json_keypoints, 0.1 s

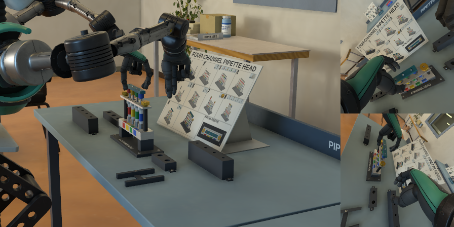R 484 -218 219, 0 1 -100, 51 86 1, 34, tips 15 22 125, 24 71 126, 6 71 125, -10 41 66, -21 39 60. L 468 -1 199, -2 2 -100, -100 -1 2, 50, tips 15 -14 125, 24 -79 126, 6 -79 126, -10 -41 65, -22 -39 59. Base. Camera -206 -1621 548, 43 87 -24, 90 -44 0
{"right": {"points": [483.6, -218.6, 338.5, 470.5, -240.9, 218.3, 497.6, -194.7, 218.7], "thumb": [15.1, 22.4, 124.5], "index": [24.0, 71.1, 125.6], "middle": [6.1, 71.1, 125.3], "ring": [-10.0, 40.7, 65.5], "little": [-21.1, 39.1, 59.6]}, "left": {"points": [470.5, -3.8, 318.5, 433.4, -1.8, 199.2, 503.2, -1.1, 197.9], "thumb": [15.1, -14.0, 125.0], "index": [24.2, -78.7, 125.5], "middle": [6.0, -79.0, 125.7], "ring": [-9.6, -40.6, 65.4], "little": [-21.7, -39.2, 59.4]}, "base": [0.0, 0.0, 0.000]}

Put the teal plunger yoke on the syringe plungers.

{"right": {"points": [483.5, -218.5, 338.6, 470.3, -241.0, 218.4, 497.7, -194.4, 218.8], "thumb": [15.3, 22.3, 124.2], "index": [24.0, 70.7, 124.9], "middle": [6.0, 70.6, 125.8], "little": [-21.6, 38.8, 59.7]}, "left": {"points": [470.2, -1.5, 338.6, 433.2, 1.0, 219.3, 502.7, 0.8, 218.0], "thumb": [15.2, -14.0, 125.0], "index": [24.2, -78.8, 125.5], "middle": [5.9, -79.1, 125.7], "ring": [-9.6, -40.7, 65.5], "little": [-21.6, -39.1, 59.4]}, "base": [0.0, -0.1, 0.000]}
